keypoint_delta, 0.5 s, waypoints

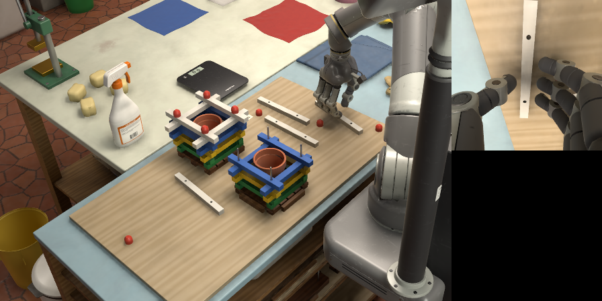R 254 1174 1590, 0 100 0, -83 0 -55, 28, tips 0 -27 176, 30 24 178, 0 25 178, -30 25 178. Base. Camera 1244, -6 64 77, 100 9 0

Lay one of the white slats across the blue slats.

R500531500497501497504501503t500500500i500500500m500500500r500500500 B500500500
